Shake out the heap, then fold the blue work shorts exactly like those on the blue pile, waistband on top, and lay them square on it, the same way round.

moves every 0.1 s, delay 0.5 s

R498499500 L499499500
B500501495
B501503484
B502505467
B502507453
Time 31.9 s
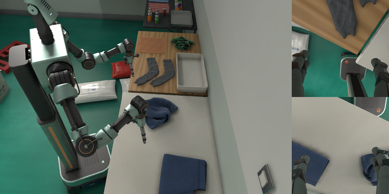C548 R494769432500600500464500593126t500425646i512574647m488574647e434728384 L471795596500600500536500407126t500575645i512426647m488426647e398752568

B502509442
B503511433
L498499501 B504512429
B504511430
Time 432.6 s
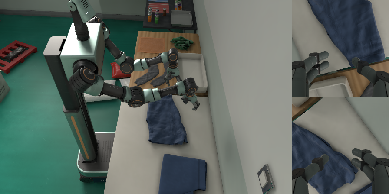C548 R576777488518596519577498436048t500467645i512532646m488532646e487732464 L552778533508597477413517546047t500533645i512468646m488468647e471745549

R502494510501504501500 L500493493500509499500
R502493509502504501500 L500493494500509499500
R501494508502503501500 L501493495500508499500
R500496505501502500500 L500496496500505500500
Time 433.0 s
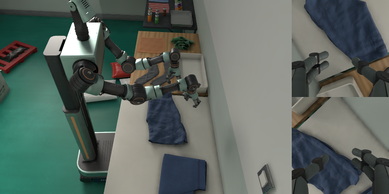C548 R578774493517596521573502432048t500467645i512532646m488532646e489729466 L553775530505597477421519559047t500533645i512468646m488468647e473743547

R499498502
hold
hold
hold
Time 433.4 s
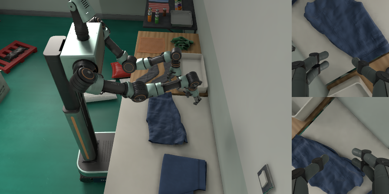C548 R579772497517596522569505428048t500467645i512532646m488532646e491725468 L554772527504597476430520569047t500533645i512468646m488468647e475741546

hold
R498499500 L498498501
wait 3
B500498503
B499494510
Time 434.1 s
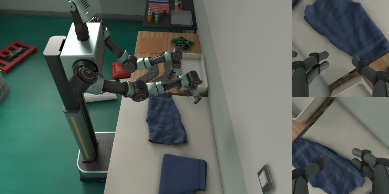C548 R579771498517596522568505427048t500467645i512532646m488532646e491724468 L554772527503597476432520571047t500533645i512468646m488468647e476740545

L499499499 B498486522
B497479534
R497498497 L498498497500500499500 B496472544
B495466553
B494461562
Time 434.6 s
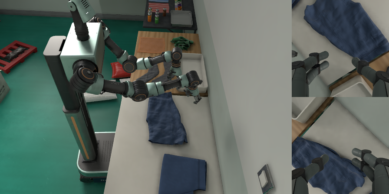C548 R579772499517596522568505427048t500467645i512532646m488532646e491724468 L553771527503597476432520570047t500533645i512468646m488468647e476740546

B494457569
B495454573
B495451578
B495451579
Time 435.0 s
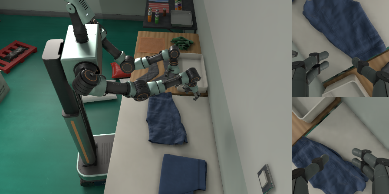C548 R578771507515596524575505434048t500467645i512532646m488532646e494724468 L550771533506597476426520564047t500533645i512468646m488468647e471740543

B494450579
B495452576
L499499500 B495454574
B495458568
